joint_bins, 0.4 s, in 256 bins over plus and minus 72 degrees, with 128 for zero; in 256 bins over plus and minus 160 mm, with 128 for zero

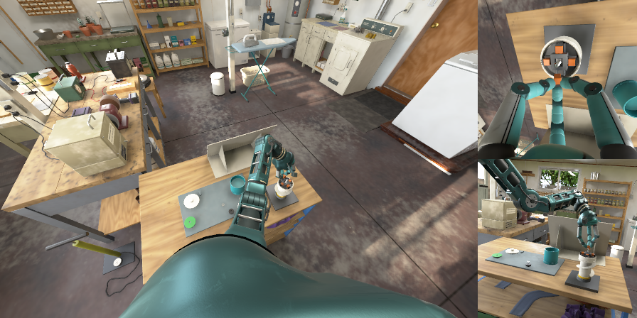R joints 29 38 66 -52 -93 -102, 482 -356 1032, -3 -22 -98, 41 89 -21, 6, tips 0 -13 152, 13 7 153, -6 3 152. Torso joints 824. Base. Camera 103 -20 1713, 60 -16 -78, -26 -97 0

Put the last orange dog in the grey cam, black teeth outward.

129 127 125 130 131 128 0 128 128 128 129 128 128 127 129 129 128 128 128 128
